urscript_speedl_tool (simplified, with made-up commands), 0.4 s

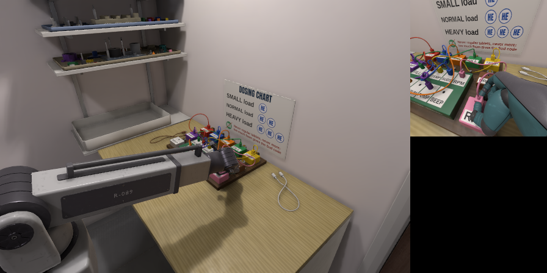R 52 627 818, -46 78 42, 79 13 60, 0, tips 18 36 104, 19 59 103, 7 32 70, -8 29 64, -17 31 57. Base. Camera 693, -1 49 87, 100 3 0

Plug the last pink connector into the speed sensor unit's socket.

speedl(in_tool([-0.007, 0.001, 0.006, 0.00, 0.00, 0.00]), a=5)
rq_move(254)
set_thumb([0.000, 0.000, 0.000])
set_index([-0.002, 0.000, 0.004])
set_middle([0.000, 0.000, 0.000])
set_ring([0.000, 0.000, 0.000])
set_little([0.000, 0.000, 0.000])
set_base([0.000, 0.000, 0.000])
